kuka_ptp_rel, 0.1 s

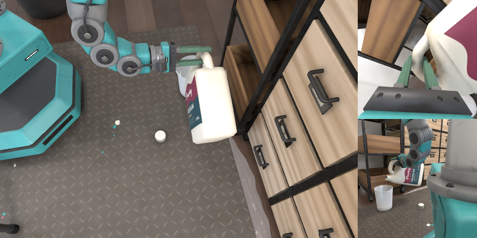R joints -32 19 -13 35 6 -32 -100, 580 418 318, 70 70 -14, 23 -40 -89, 26. Torso joints 99. Camera 815 -47 917, -27 36 -89, 82 58 -1

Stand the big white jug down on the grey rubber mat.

GRIP(0.6)
